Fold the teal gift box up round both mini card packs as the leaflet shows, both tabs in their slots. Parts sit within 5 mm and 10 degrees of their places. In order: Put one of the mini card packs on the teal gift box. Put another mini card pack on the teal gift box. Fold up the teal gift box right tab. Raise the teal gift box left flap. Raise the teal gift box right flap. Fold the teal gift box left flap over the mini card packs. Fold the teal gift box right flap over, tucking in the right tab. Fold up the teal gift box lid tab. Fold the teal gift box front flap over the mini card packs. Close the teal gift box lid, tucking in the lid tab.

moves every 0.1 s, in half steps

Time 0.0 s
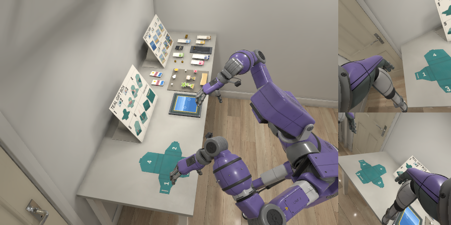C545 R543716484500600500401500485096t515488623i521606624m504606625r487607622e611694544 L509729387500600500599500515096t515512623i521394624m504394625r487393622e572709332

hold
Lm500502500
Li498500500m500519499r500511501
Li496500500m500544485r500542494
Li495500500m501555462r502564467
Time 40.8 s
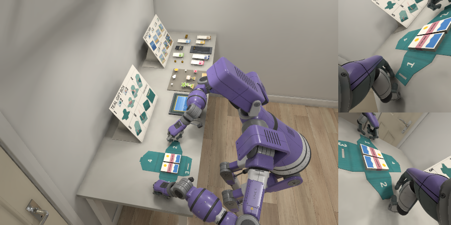C545 R496786479485599504413488452010t518529606i518565608m506543574r490540566e548749561 L478790397484599497581511443009t517471606i518435608m507457574r490460566e566750341

R505506511500502500500
R504508508
R503508502
R501510498
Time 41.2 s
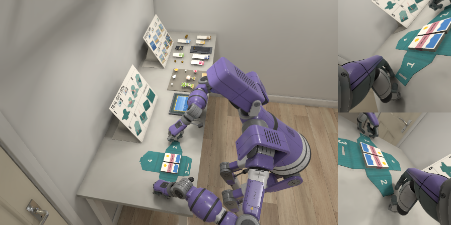C545 R496787481485599504413488453010t518529606i518565608m506543574r490540566e550750562 L478790397484599497581511442010t517471606i518435608m507457574r490460566e566750341

R499512494
R499508492
R497504490
R497500490
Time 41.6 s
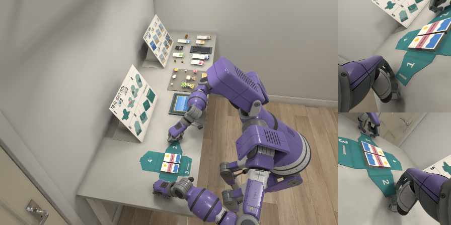C545 R496789479485599504413488453010t518529606i518565608m506543574r490540566e549751561 L478790397484599497581511442010t517471606i518435608m507457574r490460566e566750341

R498500489
R498498486 Lt501501500
R496500488
R497502490
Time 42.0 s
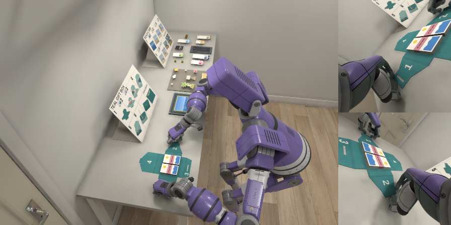C545 R496789477485599504413488453010t518529606i518565608m506543574r490540566e547752559 L478790397484599497581511442010t517471606i518435608m507457574r490460566e566750341

R499502492 Lt501500501
R500502493t499500501
hold
R498496499
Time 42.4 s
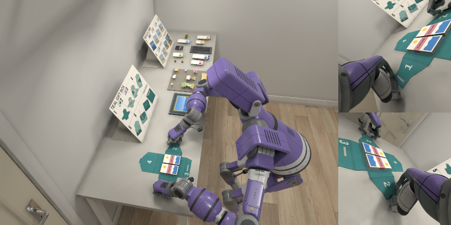C545 R495789476485599504413488453010t517529606i518565608m506543574r490540566e546752558 L478790397484599497581511442010t517471607i518435608m507457574r490460566e566750341

R499488502
R501484506t501500500
R503488510e504484512
R504494522
